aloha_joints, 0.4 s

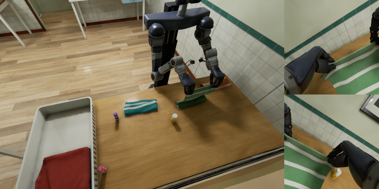R joints 3 31 -18 116 3 -84 19, 541 -95 1024, 39 19 -90, 92 3 40, 0, tips 15 40 125, 23 51 126, 6 54 127, -12 47 122, -28 49 109. L joints 24 42 -52 117 6 -87 43, 534 82 1024, 39 -16 -91, -92 -3 -39, 0, tips 14 -38 125, 21 -52 126, 2 -52 126, -13 -47 122, -28 -49 110. Torso joints 555. Base. Camera 976 -564 1733, -58 15 -80, 27 96 -1
[0.425, 0.726, -0.899, 2.044, 0.099, -1.512, 0.747, 0.00, 0.014, -0.038, 0.125, 0.021, -0.052, 0.126, 0.002, -0.052, 0.126, -0.013, -0.047, 0.122, -0.028, -0.049, 0.110, 0.057, 0.536, -0.312, 2.033, 0.056, -1.473, 0.327, 0.00, 0.015, 0.040, 0.125, 0.023, 0.051, 0.126, 0.006, 0.054, 0.127, -0.012, 0.047, 0.122, -0.028, 0.049, 0.109, 0.555, 0.000, 0.000, 0.000]

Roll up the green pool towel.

[0.419, 0.734, -0.891, 2.065, 0.099, -1.532, 0.751, 0.00, 0.019, -0.074, 0.108, 0.019, -0.031, 0.117, 0.004, -0.041, 0.121, -0.013, -0.048, 0.122, -0.028, -0.049, 0.110, 0.058, 0.547, -0.307, 2.052, 0.071, -1.500, 0.323, 0.00, 0.019, 0.074, 0.108, 0.019, 0.032, 0.117, 0.005, 0.040, 0.121, -0.012, 0.047, 0.122, -0.028, 0.050, 0.109, 0.555, 0.000, 0.000, 0.000]
